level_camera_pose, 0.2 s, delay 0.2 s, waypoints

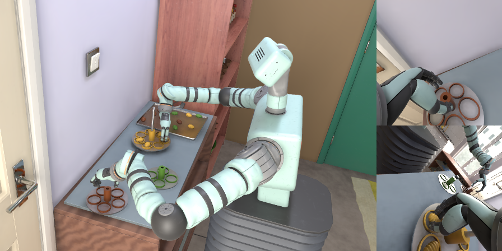R 2 899 1423, 0 100 -1, -3 -1 -100, 16, tips 13 24 104, 18 52 105, 3 52 105. L -183 863 1023, 3 93 36, 100 0 -6, 45, tips 13 -10 104, 18 -68 106, 4 -68 105. Base. Camera 948, 6 50 86, 99 -12 0
R500725606500600499497499400016t500500500i500500500m500500500 L454716506503593536600500494045t500500500i500500500m500500500 B500500500

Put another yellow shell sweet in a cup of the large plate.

R501725606500600499497499400014t500499500i500499500m500498499 L454716506503593536600500493046i500499499
